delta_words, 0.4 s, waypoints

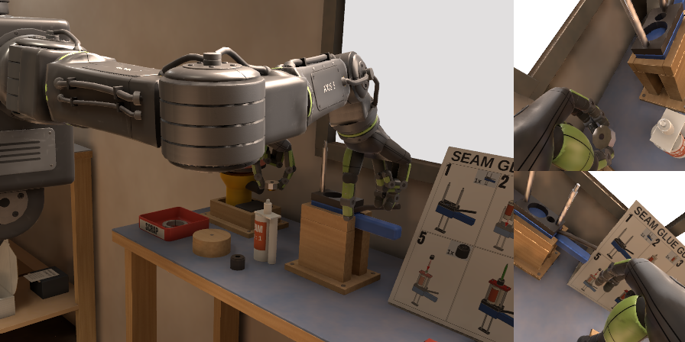R 176 260 863, 1 100 1, 73 -1 68, 70, tips 15 4 125, 24 89 125, 6 90 126, -10 40 66, -22 39 60. L 43 322 1216, 1 100 1, -99 1 -15, 22, tips 15 -27 124, 24 -65 126, 6 -64 125, -10 -40 59, -21 -40 53. Base. Camera 465, 1 24 97, 100 -4 0

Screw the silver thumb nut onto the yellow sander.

R right 0 open 1t500500500i500501500m500501500r500500499l500500500 L left 11 up 70 away 25 ccw 17 close 15t502481494i498511497m500508497r499498498l500499498
